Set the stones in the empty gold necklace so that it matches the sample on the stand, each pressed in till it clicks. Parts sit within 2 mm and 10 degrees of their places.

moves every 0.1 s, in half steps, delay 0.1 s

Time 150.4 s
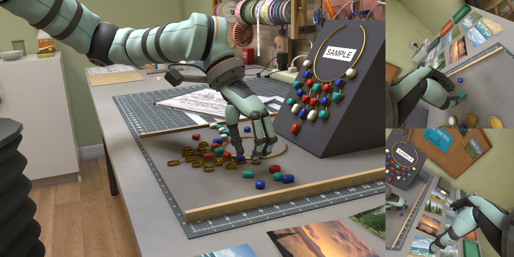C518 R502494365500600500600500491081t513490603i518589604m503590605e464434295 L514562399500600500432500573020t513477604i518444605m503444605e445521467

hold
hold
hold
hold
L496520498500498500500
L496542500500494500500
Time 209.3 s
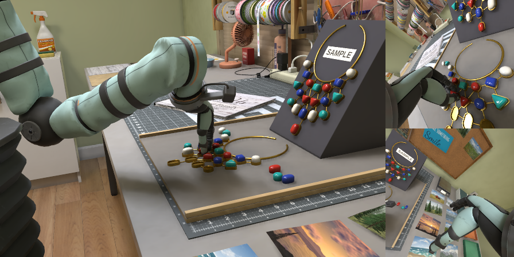C518 R502494365500600500600500491081t513490603i518589604m503590605e464434295 L497569426500600500479500402006t513472605i518455605m503451605e424550423

L498498499t500502500i500497500m500497500
Lt500502500i500497500m500496500
L498496499t500502499i500497500m500496500
L497494501m500495501
L497492501t500501500i500499500
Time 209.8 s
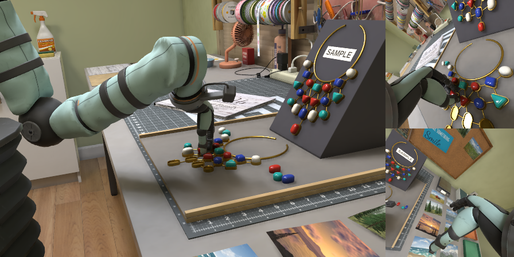C518 R502494365500600500600500491081t513490603i518589604m503590605e464434295 L497568426500600500479500402012t512475605i518452605m503449604e424550423

L495492497500496500500m500496501
L493494496500494500500
Lt500499500i500498500m500501500
Lt500498500i500497500
Lm500503500
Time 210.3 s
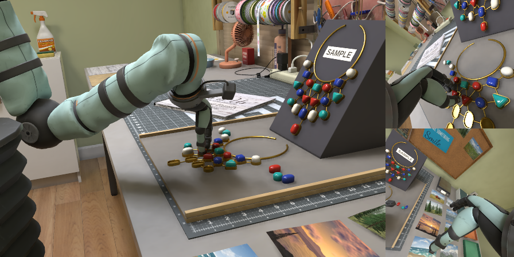C518 R502494365500600500600500491081t513490603i518589604m503590605e464434295 L496568426500600500482500402015t512476605i518451605m503445605e424550421

hold
Lt500495499i500501500m500502500
Lt500493500i500503501m500505500
Lm500505500
Lt500495500i500505500m500505500
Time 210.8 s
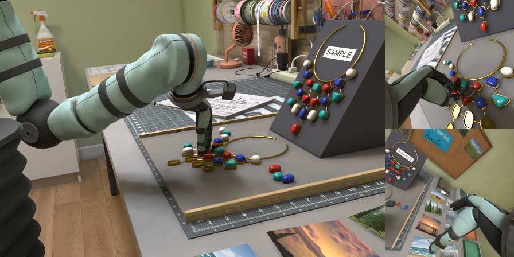C518 R502494365500600500600500491081t513490603i518589604m503590605e464434295 L496568426500600500482500402008t512470605i518450606m503450605e424550421

Lt500499500i500507500m500505500
Li500507499m500506499
Lt500496499i499503499m500501499
Lt501491497i499503497m500502498
Lt501489497i499503498
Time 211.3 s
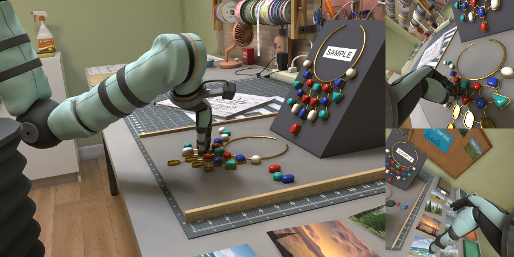C518 R502494365500600500600500491081t513490603i518589604m503590605e464434295 L496568426500600500482500402003t512470605i518455606m503454606e424550421

L498504499t501492498i500503499m500502499
L497512501
L497518501e498500520
L497522501e500500521
L499522502t501492497i499504498
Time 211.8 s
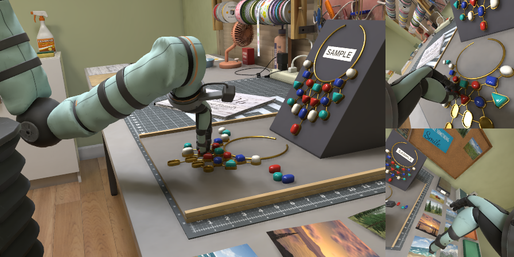C518 R501494364500600500600500491081t513490603i518589604m503590605e464434295 L496568426500600500482500402001t513468605i518454605m503453605e424550422

L499520502m501503499
L497508501t501491497
L497496501
L499494502
hold
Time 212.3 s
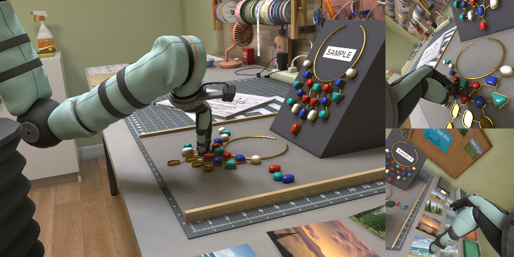C518 R502494365500600500600500491081t513490603i518589604m503590605e464435295 L496568426500600500482500402002t513468605i518454605m503453606e424550422

hold
hold
Lt500494498i500503499m500502499
L498494499t500498500i500501500m500501500
Lt500501500i500499500m500499500
L498492499t500502500i500499500m500499500
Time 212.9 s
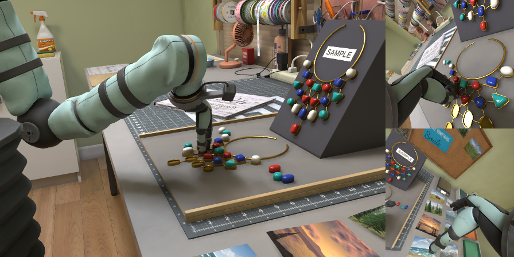C518 R502494365500600500600500491081t513490603i518589604m503590605e464434295 L496568426500600500482500402002t513468605i518454605m503452606e424550421

L498484499t500502500i500498500m500498500
L497476501t500503500i500497500m500497500
L501470510500502500500t500508500i500491500m500492500
L506470522501506498500t500509499i500490500m500491499
L514474544503514499500
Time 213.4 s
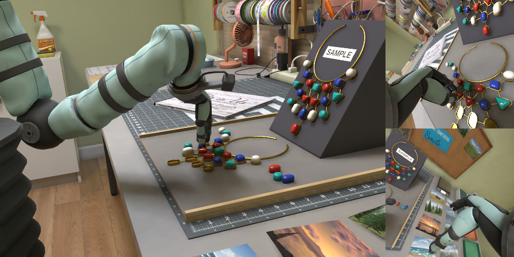C518 R502494365500600500600500491081t513490603i518589604m503590605e464434295 L497563427500600499481499402010t513472605i518450605m503449606e425550419

L521480566500518500500t500504500
L525488582500520500500m500499500
L530496590500520500500
L526504581500520500500
L521508566500520500500
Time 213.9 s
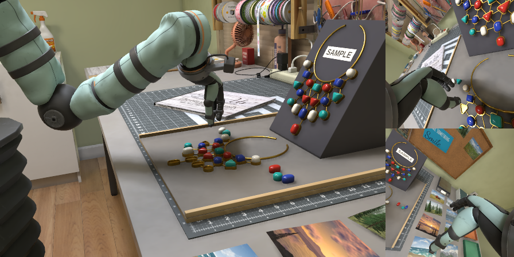C518 R502494365500600500600500491081t513490603i518589604m503590605e464434295 L503560446500600500466500406025t513479605i518442605m503442605e428546440

L513506546499516497500
L507504529499510497500e494476549
L502502513
L499500502500502500500
hold
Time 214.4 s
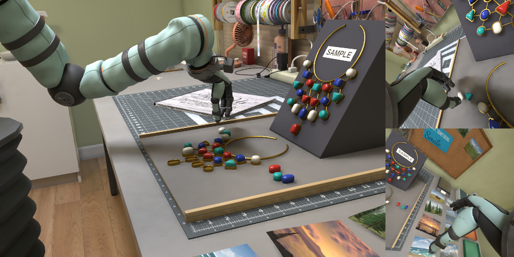C518 R502494365500600500600500491081t513490603i518589604m503590605e464434295 L507562458500600500454500411025t513479605i518442605m503442605e427539456

hold
hold
L498520499
L498540499501502498500
L498530499
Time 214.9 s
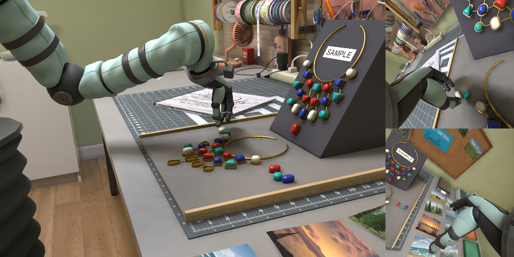C518 R502494365500600500600500491081t513490603i518589604m503590605e464434295 L507566458500600500454500411025t513479605i518442605m503442605e426539457

L498514499500502500500
hold
hold
hold
Lt500494500i500505500m500505500
L499496497
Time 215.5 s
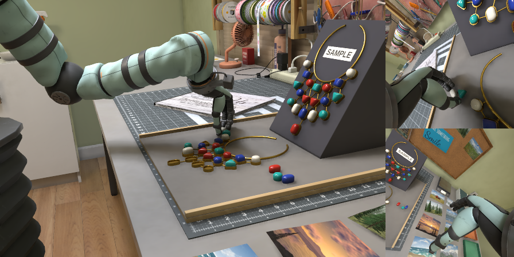C518 R502494365500600500600500491081t513490603i518589604m503590605e464434295 L507570458500600500452500412024t513479605i518442605m503442605e425539458

Lt500494500m500505500
Lt500495500i499505500m500505500
Lt500500499i500505500m501500500
Li500503500
Lt500494498i500502499m500502499
